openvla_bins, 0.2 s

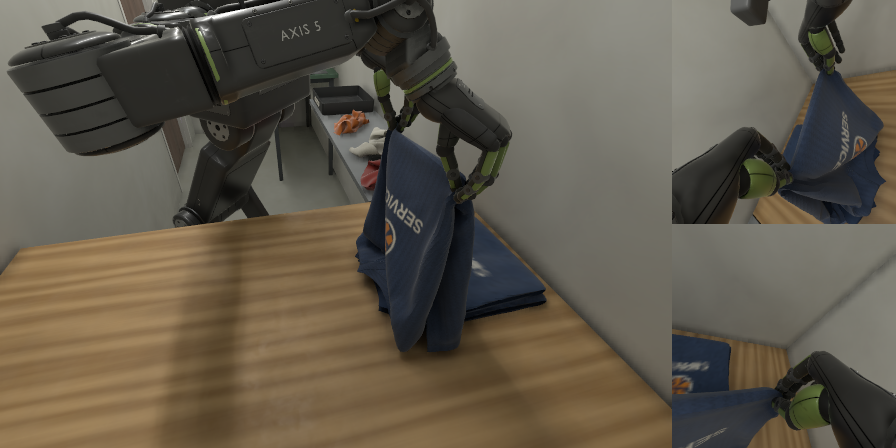R 167 -52 430, 3 80 60, 94 18 -29, 0, tips 19 42 123, 23 57 127, 8 49 127, -12 47 121, -28 50 109. L 108 -189 604, 4 80 60, -90 -23 37, 0, tips 14 -47 124, 16 -62 127, 4 -59 126, -12 -48 120, -28 -53 109. Base. Camera 547, 2 -78 -62

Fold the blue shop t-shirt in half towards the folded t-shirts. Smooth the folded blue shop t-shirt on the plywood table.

128 126 132 128 128 128 0 128 128 128 128 128 128 128 128 128 128 128 128 128 128 128 128 126 132 128 128 128 0 128 128 128 128 128 128 128 128 128 128 128 128 128 128 128 128 128 128
